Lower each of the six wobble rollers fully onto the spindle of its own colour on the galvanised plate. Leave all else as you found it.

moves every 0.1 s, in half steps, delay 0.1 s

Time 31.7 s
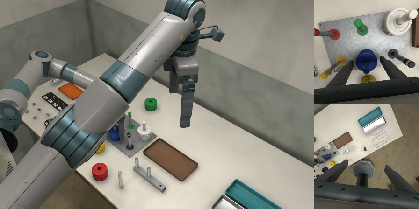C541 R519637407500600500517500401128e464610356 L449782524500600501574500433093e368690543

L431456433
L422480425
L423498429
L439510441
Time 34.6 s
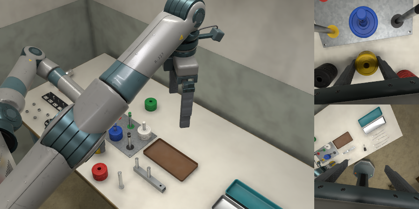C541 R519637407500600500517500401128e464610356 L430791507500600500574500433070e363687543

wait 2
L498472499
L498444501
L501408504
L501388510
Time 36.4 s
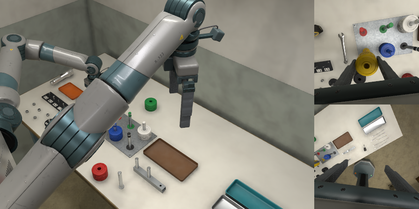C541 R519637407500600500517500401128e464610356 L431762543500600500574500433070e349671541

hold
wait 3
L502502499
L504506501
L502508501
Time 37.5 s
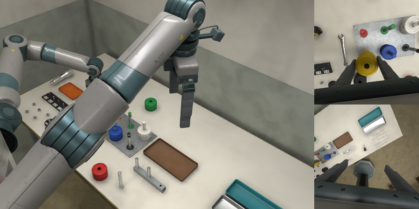C541 R519637407500600500517500401128e464610356 L432765544500600500574500433070e350672541

hold
L499498498
hold
hold
L498518499
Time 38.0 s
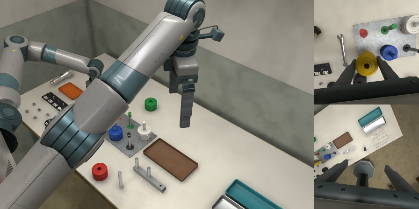C541 R519637407500600500517500401128e464610356 L432766544500600500574500433070e351673541

L498542499
L498570499
L499584498
L498584499
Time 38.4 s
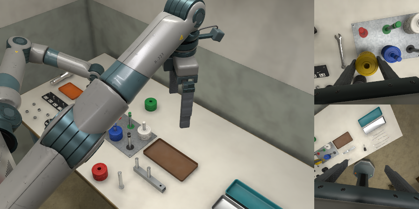C541 R519637407500600500517500401128e464610356 L432777544500600500574500433070e354676542

L498572499
L498554499
L498536499
L499520498
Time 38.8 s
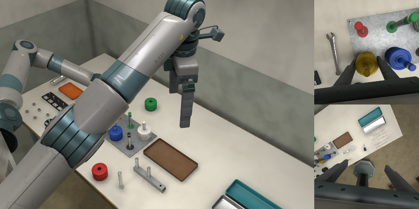C541 R519637407500600500517500401128e464610356 L432788544500600500574500433070e357680542

L499510498502500499515
hold
hold
hold
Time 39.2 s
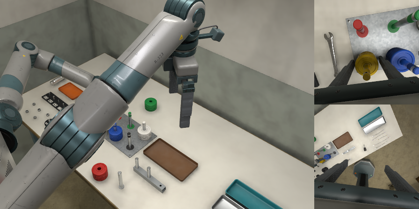C541 R519637407500600500517500401128e464610356 L432790544500600501574501433085e357681543

hold
L497496497
hold
hold
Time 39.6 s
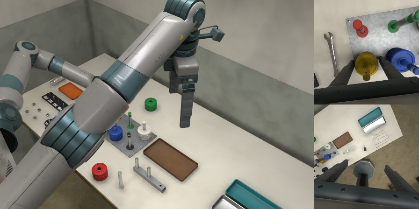C541 R519637407500600500517500401128e464610356 L432790544500600501574501433085e357680543

hold
L497466497
L490434495500500500508
L463416480
L429422464e435436483
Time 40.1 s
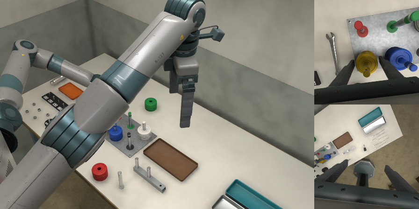C541 R519637407500600500517500401128e464610356 L431783544500600501574501433093e353676542

L400444450e418426476
L385468442
L380490439
L386502444
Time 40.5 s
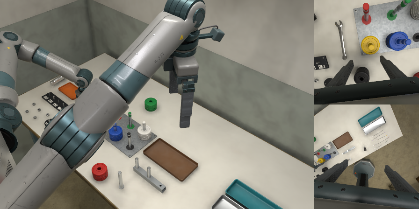C541 R519636407500600500517500401128e464609355 L414774535500600502574501433093e339662537

L408510454
L431516464
L460514478
hold
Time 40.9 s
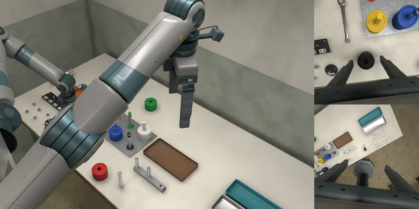C541 R519637407500600500517500401128e464610356 L399777528500600501574501433093e333655533

hold
hold
hold
L498528499
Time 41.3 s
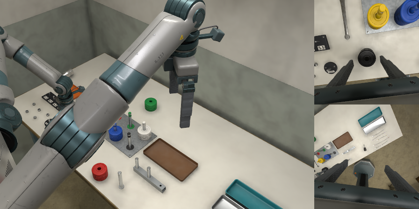C541 R519637407500600500517500401128e464610356 L398777527500600501574501433093e333654533

L498558499
L499574498
L499566498500500500495
L499542498
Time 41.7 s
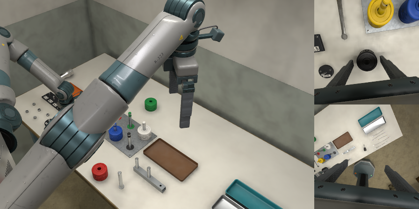C541 R519637407500600500517500401128e464610356 L398788527500600500574501433087e338660536

L497520497
L497504497
hold
hold
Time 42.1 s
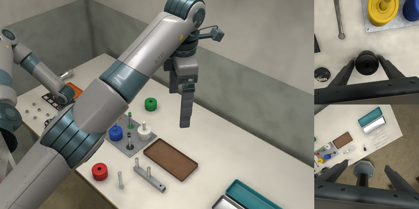C541 R519637407500600500517500401128e464610356 L397791527500600500574501433088e340662537

L500498500500500500460
L500498500500500500460
L499498498500500500460
L499498498500500500490
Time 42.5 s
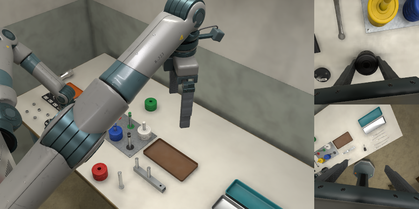C541 R519637407500600500517500401128e464610356 L398791527499600500574501433069e340662537

L499498496500500500490
L499498496500500500490
hold
hold
L498498499
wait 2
L499466498e483490492
L503432497
L517396493
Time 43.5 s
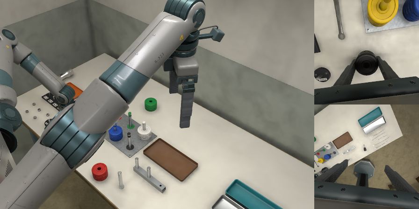C541 R519637407500600500517500401128e464610356 L398789527499600500574501433069e337660536

L532382489
L557384481
L581398477
L602422472
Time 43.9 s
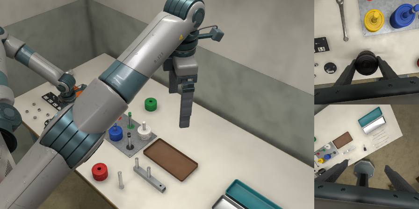C541 R519636407500600500517500401128e464610356 L404769525499600501574501433069e335656534

L614444469
L623464466
L627476465
L631486462
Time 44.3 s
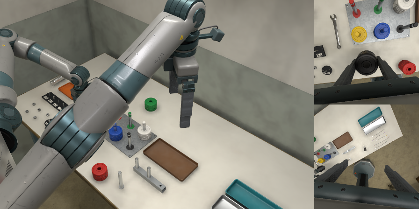C541 R519637407500600500517500401128e464610356 L425760521499600500574501433069e349670541

L631492462
L631498462501500498500
L629500465e635600498
L623502466e630584489
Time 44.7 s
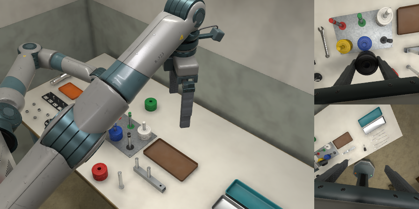C541 R519637407500600500517500401128e464609356 L448759515499600500574501433069e372690543

L611504468
L586508473
L559512481
L530510489
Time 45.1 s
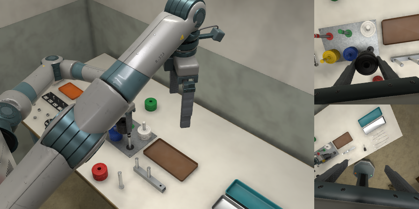C541 R519637407500600500517500401128e464609355 L467761510499600500574501433069e389699540

L511504495
hold
hold
hold
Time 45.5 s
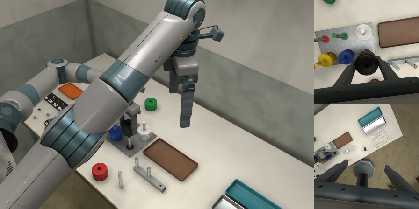C541 R519636407500600500517500401128e464609355 L469762509500600501574500433069e391700540

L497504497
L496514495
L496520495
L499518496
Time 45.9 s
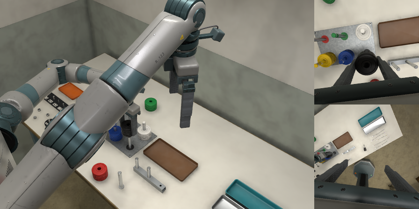C541 R519637407500600500517500401128e464609356 L469764509500600501574500433069e391701540

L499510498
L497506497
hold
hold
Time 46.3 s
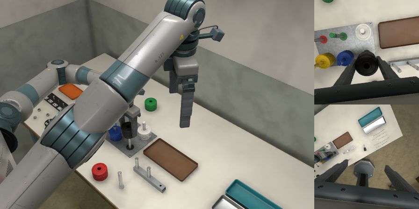C541 R519637407500600500517500401128e464609356 L470766509500600501574500433069e390702540

hold
L497496497
L498500499
L498518499
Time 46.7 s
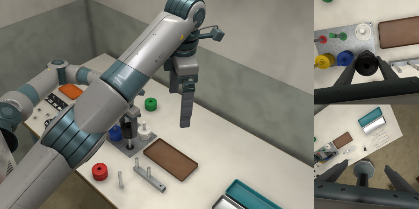C541 R519637407500600500517500401128e464609355 L470766509500600501574500433069e390702540

L498542499
L499568498
L498582499
L498584499
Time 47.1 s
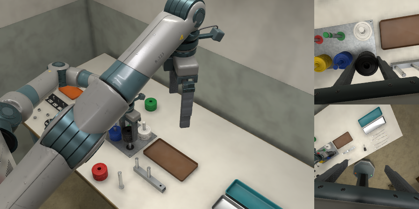C541 R519637407500600500517500401128e464609356 L470777509499600500574501433069e390706539

L498572499
L498554499
L497536497
L497520497
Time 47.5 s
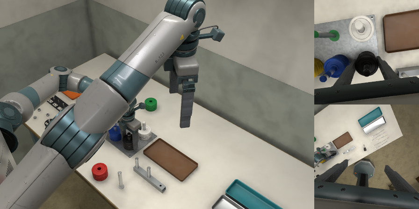C541 R519637407500600500517500401128e464609355 L470788509500600500574500433069e390710538

L498512499500500500515
hold
L499498498
hold
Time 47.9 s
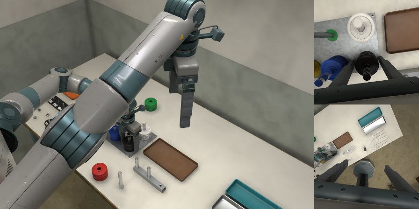C541 R519636407500600500517500401128e464609356 L470790509500600500574500433084e390710537

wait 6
L499496498
hold
hold
L496466495
L490434488500500500508
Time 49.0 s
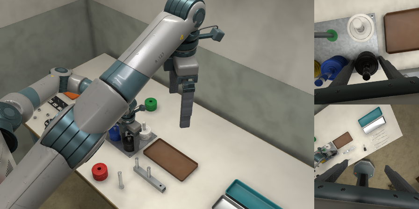C541 R519637407500600500517500401128e464609356 L470790509500600500574500433084e391710538

L472416462495500506500
L448424430489500512500e498470509
L428444404484500515500e497482505
L418466390482500518500e495494504
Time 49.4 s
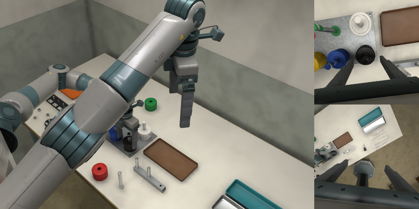C541 R519636407500600500517500401128e464610356 L464777502496600497574500433092e389705539

L412484382480500518500
L411494380480500518500
L414500383480500518500
L418504388480500516500
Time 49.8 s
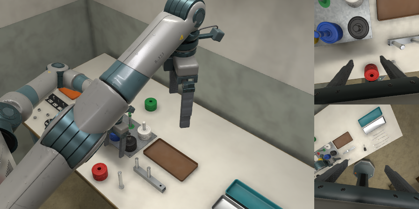C541 R519637407500600500517500401128e464610356 L450774482487598486574500433092e389706539

L432512407485500513500
L449516432490500509500
L472514460
L486506481497500503500
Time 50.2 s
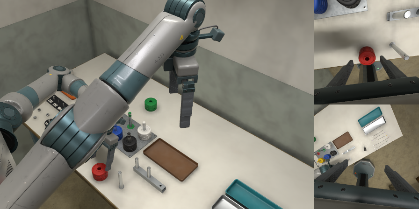C541 R519637407500600500517500401128e464610356 L439776467480596479574500433092e389710538

L496500493
hold
hold
L499530498
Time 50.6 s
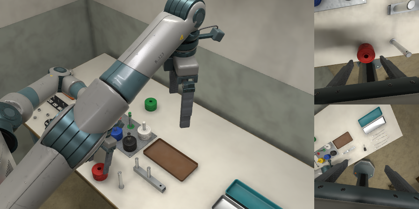C541 R519637407500600500517500401128e464610356 L438777466479595477574500433092e389710538

L498558499
L497574497
L498564499500500500495
L499542498
